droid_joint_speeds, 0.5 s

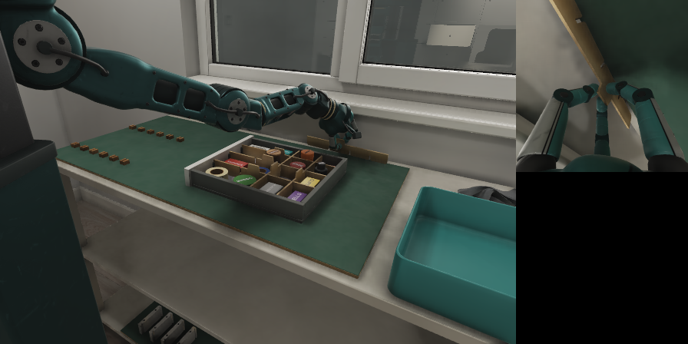R joints 40 60 32 -41 -34 -98, 654 -499 54, 57 -28 -77, 3 95 -32, 13, tips 0 -13 153, 14 8 153, -13 8 152. Torso joints 495. Base. Camera -342 -352 407, 89 10 -43, 12 -99 1

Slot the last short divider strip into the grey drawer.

[0.00, 0.00, 0.00, 0.00, 0.00, 0.00, 0.94, 0.000, 0.000, 0.000, 0.000, 0.000, 0.000, 0.013, -0.008, 0.001, 0.000, 0.000, 0.000, 0.000]
